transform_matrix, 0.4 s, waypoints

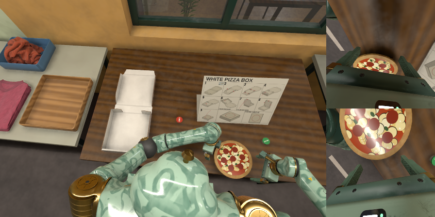R 257 -426 77, 7 25 -96, 94 -33 -2, 110. L 334 -205 75, -8 -23 -97, 95 -32 0, 110. Base. Camera 108 0 997, 42 7 -90, 11 -99 -3
right matrix: 0.326 0.942 0.073 0.257 0.908 -0.334 0.253 -0.426 0.262 -0.016 -0.965 0.077; gripper: 0.110
left matrix: 0.311 0.947 -0.077 0.334 0.918 -0.321 -0.233 -0.205 -0.246 0.002 -0.969 0.075; gripper: 0.110
base: 0.000 0.000 0.000

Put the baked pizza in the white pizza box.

right matrix: 0.313 0.947 0.073 0.255 0.912 -0.321 0.254 -0.428 0.264 -0.013 -0.964 0.070
left matrix: 0.297 0.951 -0.082 0.332 0.920 -0.308 -0.241 -0.209 -0.254 -0.004 -0.967 0.068
